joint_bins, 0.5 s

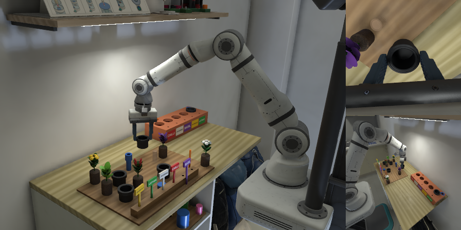R joints -18 34 92 0 54 57, 612 177 98, 0 0 -100, 64 77 0, 55. Torso joints 488. Base. Camera -216 1119 665, 55 -76 -35, -80 -59 3

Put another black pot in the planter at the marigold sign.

169 122 125 129 138 101 119 128 128 128 128
